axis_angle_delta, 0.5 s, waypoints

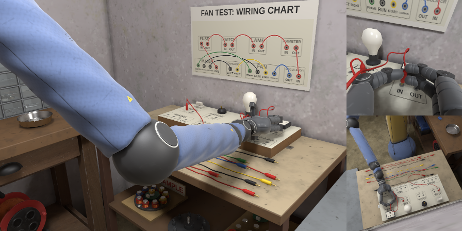R 1019 -513 78, 99 -1 -17, 1 -99 11, 1, tips 0 -13 158, 15 11 160, -15 12 160. Base. Camera -93 -909 496, 75 58 -32, 60 -80 -4

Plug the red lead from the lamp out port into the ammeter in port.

position: 0.0 0.0 -0.2; gripper: 0.0; thumb: 0.0 1.6 -1.1; index: 0.0 -1.4 -0.8; middle: 0.0 -1.5 -0.8
base: 0.0 0.0 0.0
